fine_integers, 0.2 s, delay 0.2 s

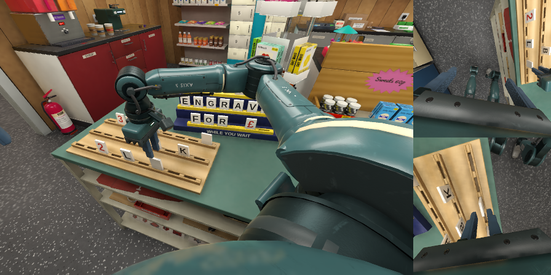R 452 -172 118, 1 0 -100, -47 88 0, 22. L 448 106 307, 0 0 -100, 0 -100 0, 110. Base. Head -43 41. Camera 91 -57 472, 55 -51 -66, -68 -73 0
45249,-17185,11752,-7630,30373,11,2180,44760,10631,30666,-31415,16,-22,11000,0,0,0,-7504,7224

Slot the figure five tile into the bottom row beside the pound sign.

45295,-17185,10112,-7638,30370,-1,2180,44779,10641,30661,-31419,14,-19,11000,-3,-5,-3,-7501,7224
